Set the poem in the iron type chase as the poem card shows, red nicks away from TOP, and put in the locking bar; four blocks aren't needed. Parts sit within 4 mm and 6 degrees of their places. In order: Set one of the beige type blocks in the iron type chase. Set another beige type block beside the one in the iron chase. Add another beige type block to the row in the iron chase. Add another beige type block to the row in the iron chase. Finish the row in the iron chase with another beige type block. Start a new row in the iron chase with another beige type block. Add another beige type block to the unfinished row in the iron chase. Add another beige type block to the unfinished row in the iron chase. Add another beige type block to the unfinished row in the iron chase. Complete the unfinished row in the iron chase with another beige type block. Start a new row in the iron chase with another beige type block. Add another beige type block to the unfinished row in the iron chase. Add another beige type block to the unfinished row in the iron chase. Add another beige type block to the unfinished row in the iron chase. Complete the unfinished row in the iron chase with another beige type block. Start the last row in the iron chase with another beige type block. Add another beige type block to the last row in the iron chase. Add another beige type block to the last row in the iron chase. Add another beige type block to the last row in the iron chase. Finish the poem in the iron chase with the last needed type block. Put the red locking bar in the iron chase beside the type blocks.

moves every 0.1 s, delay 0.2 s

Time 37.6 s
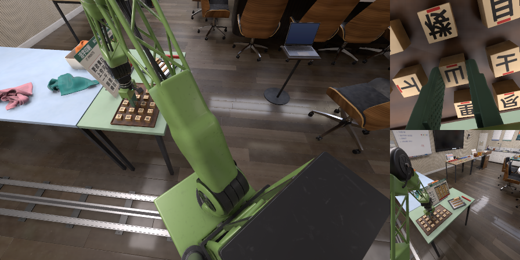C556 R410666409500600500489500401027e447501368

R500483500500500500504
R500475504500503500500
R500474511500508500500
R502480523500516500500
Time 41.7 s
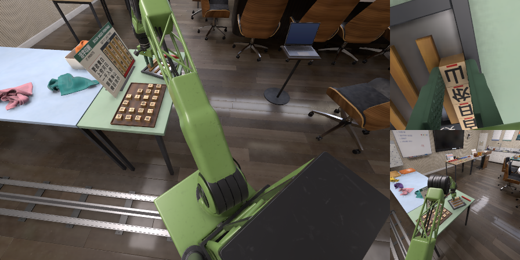C556 R418665505500600500410500544027e459541416

hold
hold
R500498500
R500489499
R500479498500499500500
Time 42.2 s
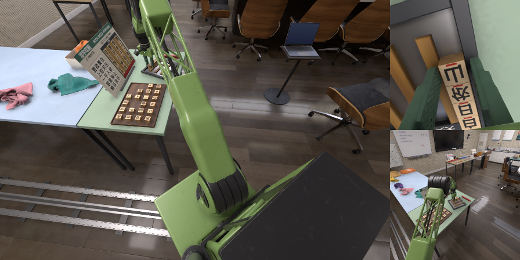C556 R418665505500600500410500544037e459541416

R499474492500494500500
R497477484500489500500
R494484470500481500500
R491491458500474500500
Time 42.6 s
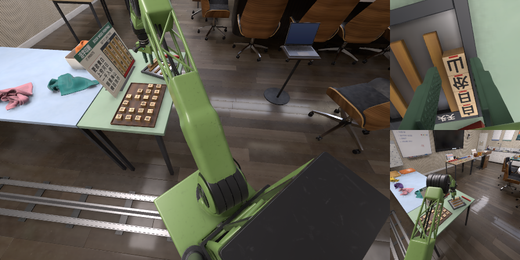C556 R418656503500600500408500538037e460534411

R489496447500471500500
R489497440499471500500
R488497437499471500500
R487498437500471500500
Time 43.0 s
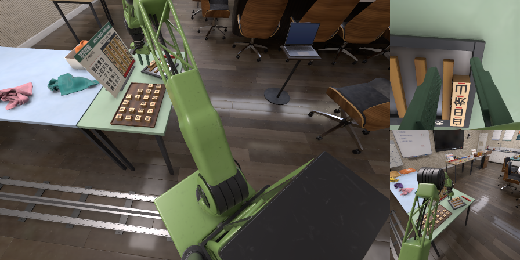C556 R413653484500600501400500502037e458521399

R487499437500471499500
R487499437499471499500
R488500438499471500500
R488500438499472500500
